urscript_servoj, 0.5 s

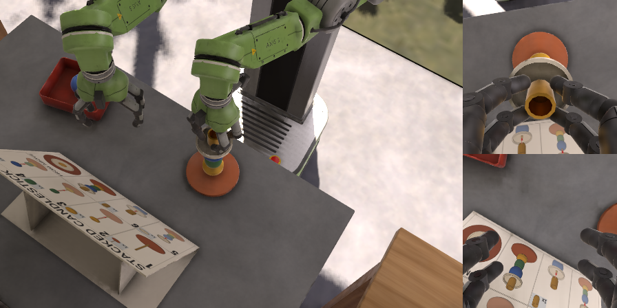R joints -7 21 63 29 121 147 7, 606 -132 201, 0 0 -100, -51 86 0, 82, tips 18 -49 147, 18 49 147, -18 49 146, -18 -49 146. L joints -16 -1 89 21 55 -141 -33, 532 71 185, 0 0 -100, 23 97 0, 18, tips 18 17 147, 18 -17 146, -18 -18 147, -18 17 146. Torso joints 721. Base. Camera 972 307 1073, -42 -18 -89, -49 87 5
servoj([-0.1222, 0.3633, 1.0957, 0.5076, 2.1068, 2.5693, 0.1188]) # right
rq_move(90) # right
set_thumb([0.018, -0.049, 0.147]) # right
set_index([0.018, 0.049, 0.147]) # right
set_middle([-0.018, 0.049, 0.146]) # right
set_ring([-0.018, -0.049, 0.146]) # right
servoj([-0.2745, -0.0148, 1.5496, 0.3728, 0.9536, -2.4592, -0.5800]) # left
rq_move(218) # left
set_thumb([0.018, 0.017, 0.147]) # left
set_index([0.018, -0.017, 0.146]) # left
set_middle([-0.018, -0.018, 0.147]) # left
set_ring([-0.018, 0.017, 0.146]) # left
set_torso([0.721])
set_base([0.000, 0.000, 0.0000])

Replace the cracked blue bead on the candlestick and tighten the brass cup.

servoj([-0.1223, 0.3631, 1.1044, 0.4968, 2.1104, 2.5654, 0.1225]) # right
rq_move(89) # right
servoj([-0.2714, -0.0158, 1.5747, 0.3377, 0.9396, -2.4366, 0.4465]) # left
set_middle([-0.018, -0.017, 0.146]) # left
set_torso([0.720])
set_base([0.000, 0.000, 0.0001])
